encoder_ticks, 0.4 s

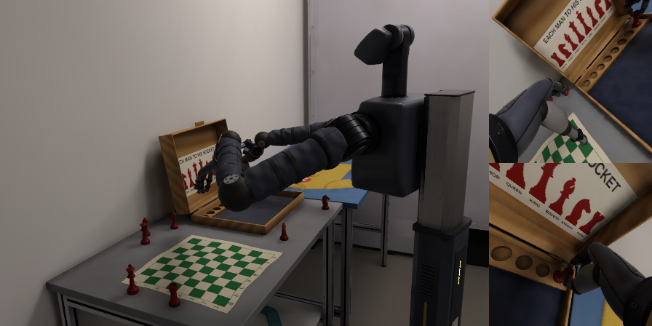R joints 77 1 -85 31 63 -46 27, 771 -42 67, 2 -1 -100, 98 19 2, 8, tips 15 31 124, 15 63 125, 6 45 63, -10 42 56, -22 42 51. L joints 46 62 -42 115 50 -77 43, 538 302 152, 0 0 -100, -100 0 0, 96, tips 15 12 123, 21 -106 124, 4 -106 125, -13 -107 122, -28 -104 102. Torso joints 682. Base. Camera -555 1191 608, 71 -67 -24, -69 -72 -4
2927,2062,1078,2402,2762,1521,2353,8,15,31,124,15,63,125,6,45,63,-10,42,56,-22,42,51,2566,2749,1570,3359,2617,1172,2536,96,15,12,123,21,-106,124,4,-106,125,-13,-107,122,-28,-104,102,682,0,0,2048

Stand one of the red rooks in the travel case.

2925,2060,1079,2398,2762,1524,2352,0,17,49,118,18,45,119,6,45,63,-11,42,56,-22,42,51,2566,2749,1570,3359,2617,1172,2536,96,15,12,123,21,-106,124,4,-106,125,-13,-107,122,-28,-104,102,682,0,0,2048
